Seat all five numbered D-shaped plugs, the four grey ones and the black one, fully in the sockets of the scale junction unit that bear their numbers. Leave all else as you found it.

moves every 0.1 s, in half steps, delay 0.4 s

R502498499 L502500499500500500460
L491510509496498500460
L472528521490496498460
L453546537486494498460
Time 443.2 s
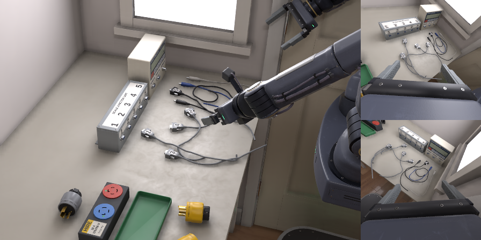C537 R586703638425565492465470589110e682614611 L537708537468564569580479556110e608616474

L441556544481490497460
L436562548480488500471
L434562549481486502500
R502500499 L434562547484484503500
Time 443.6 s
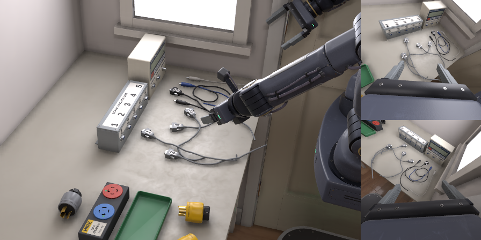C537 R587702638425565492465470589110e682614611 L534712540467568566579481559080e603616475

L433560550487484506500
L433560550491484509500
L433558550494486511500
L431558551499488513500
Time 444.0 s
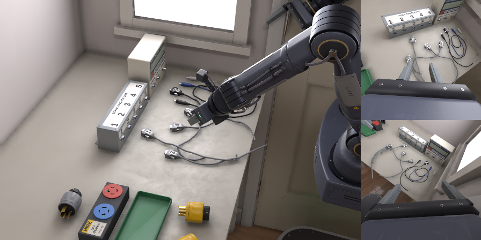C537 R586703638425565492465470589110e682614611 L522724549463575555574488566044e585621485

L431556551504490514500
L434554547507492515500e422600491
L438550548509494516500e433602493
L448544541508496512500e447590500
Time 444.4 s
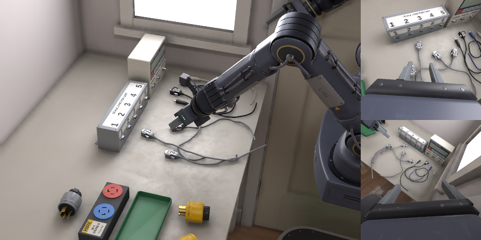C537 R586703638425565492465470589110e682614611 L506738561453576544567497575044e569631497

L461540531505498506500e466566511
L476526520e480540513
hold
L498498501
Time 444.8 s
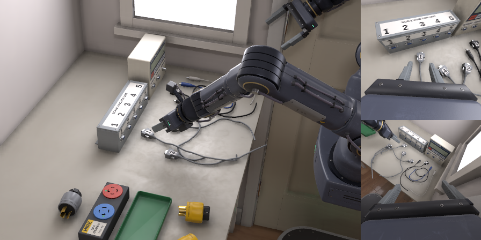C537 R586703638425565492465470589110e682614611 L494748571445571545563500577044e553651496

hold
hold
hold
hold
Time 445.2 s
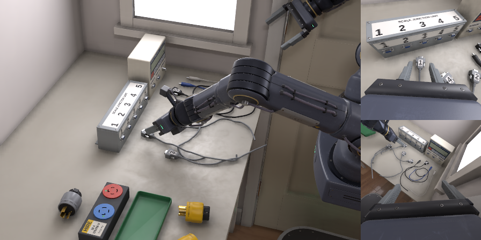C537 R586703638425565492465470589110e682614611 L489755575443568546563500578044e549660499

hold
L501496497
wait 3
L488518512
L475538522
L474542525
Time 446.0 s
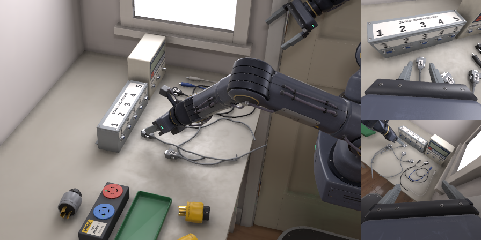C537 R586703638425565492465470589110e682614611 L488754575443568546563500578044e549660498

L479530516
L489514509
hold
hold
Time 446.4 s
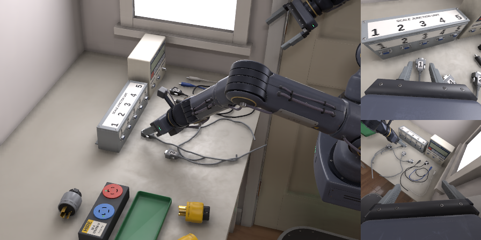C537 R586703638425565492465470589110e682614611 L486758578443568546563500578044e547664501

L502500499500500500473
hold
hold
hold
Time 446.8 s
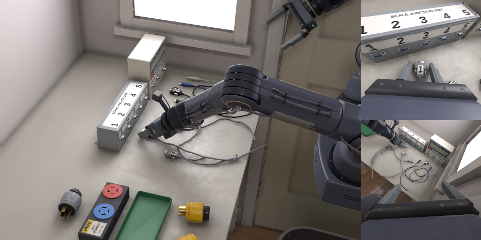C537 R586703638425565492465470589110e682614611 L483762580443568546563500578044e546668505

hold
hold
hold
hold
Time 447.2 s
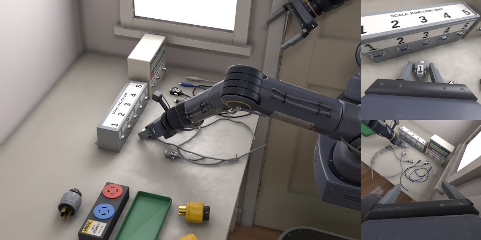C537 R586703638425565492465470589110e682614611 L483763580443568546563500578041e546668505

L500468491
L497442484500496500500
L492444468498482501500
L491470456497470499500
L486488440499462498500
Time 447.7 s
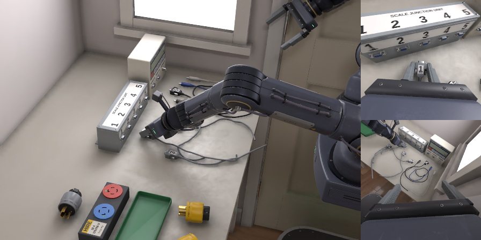C537 R586703638425565492465470589110e682614611 L483762580443568546563500578031e546668505

L484496435500462500500
L484498439501462502500
L485500452501466502500
L473502468501478502500
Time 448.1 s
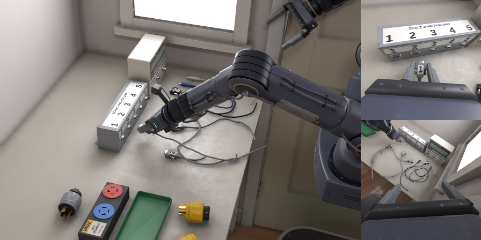C537 R586703638425565492465470589110e682614611 L481754575438568539554500584031e549659506

L461504482498490501500
L471502493498496501500
hold
hold
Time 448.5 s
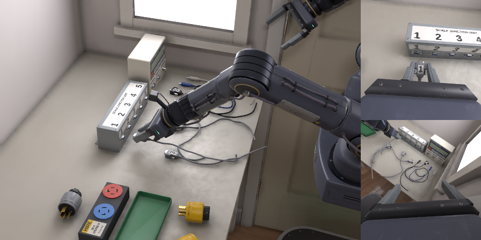C537 R586703638425565492465470589110e682614611 L477753562430568520528500596031e550658504

hold
L497498499
L493498499
L491498500
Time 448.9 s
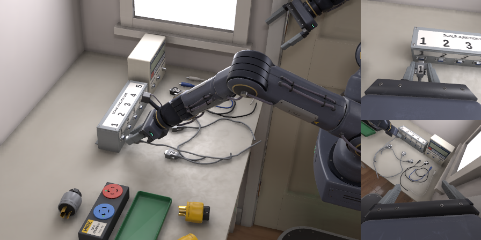C537 R586703638425565492465470589110e682614611 L472754561429568518525501597031e549660506

L492498501
L488498503
L484496503
L477496504
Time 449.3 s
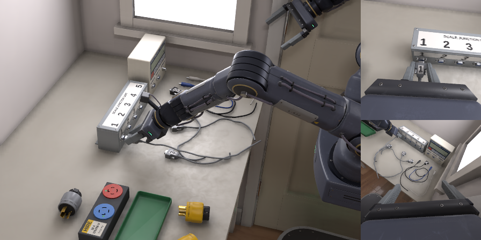C537 R586703638425565492465470589110e682614611 L471754561429568518525501597031e549660506

L474496505
L476496504
hold
L493496499
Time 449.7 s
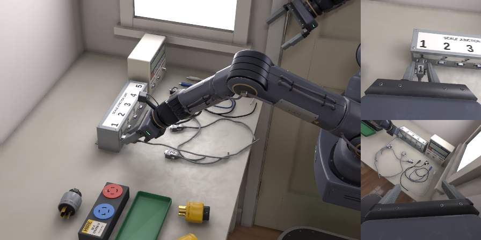C537 R587703638425565492465470589110e682614611 L470754561430569518525500597031e549660508

L503496497502500504500
L505496498
L505496498
hold
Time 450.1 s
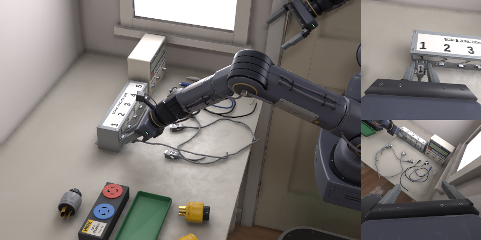C537 R587703638425565492465470589110e682614611 L469754562430569518525500597031e549661509

hold
L504496498500500500513
hold
hold
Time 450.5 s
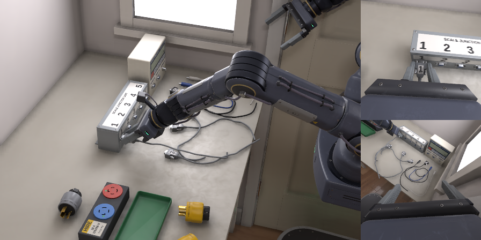C537 R586703638425565492465470589110e682614611 L469754562429568518525500597031e548661508

hold
hold
L500500500
hold
hold
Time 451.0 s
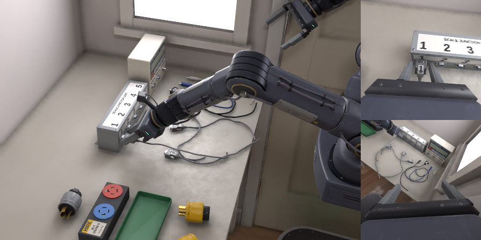C537 R587703638425565492465470589110e682614610 L469754561429568518525500597044e549660507

hold
L515476495
L533456492e522454490
L557450496500504500500
L578462502499508498500
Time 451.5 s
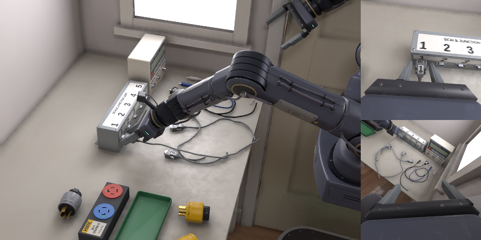C537 R586703638425565492465470589110e682614611 L469754561429568518525500597044e549661508

L590478506499512498500
L598494509498514496500
L599504510499514498500
L595506512499514498500
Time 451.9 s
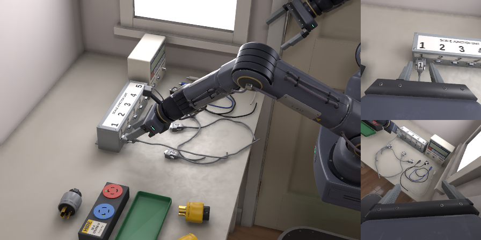C537 R586703638425565492465470589110e682614610 L475747561429568519526500597044e552653505

L587514509502512499500
L573524507503510501500
L551536501
L531538497
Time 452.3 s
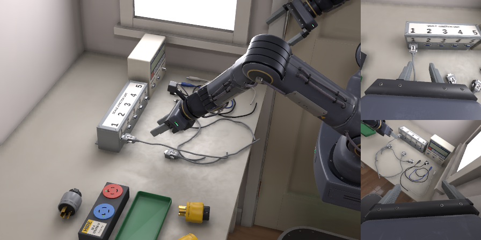C537 R586703638425565492465470589110e682614610 L494745562432569525535501594044e556646500

L516526497
hold
hold
hold
